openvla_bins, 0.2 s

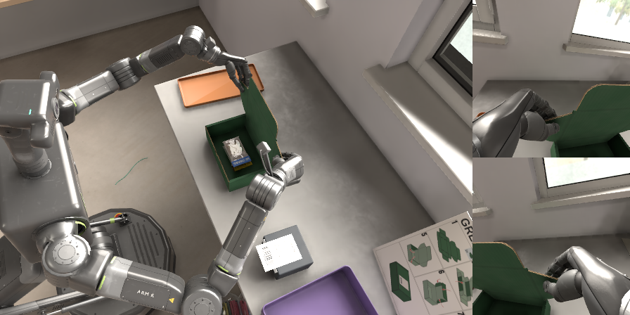R 133 0 1001, -17 -25 95, 97 -20 13, 3, tips 15 37 124, 21 56 125, 4 55 125, -13 56 122, -27 56 109. L 26 -236 1135, 34 89 31, -87 42 -26, 1, tips 15 -38 126, 21 -53 126, 4 -55 126, -12 -56 122, -27 -56 110. Base. Camera 1817, 1 -50 -87

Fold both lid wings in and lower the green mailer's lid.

128 128 128 128 128 128 0 128 125 128 128 126 128 128 131 128 128 127 128 128 127 128 128 128 128 128 128 128 0 130 112 122 127 133 125 128 128 126 128 132 127 128 130 128 128 128 128
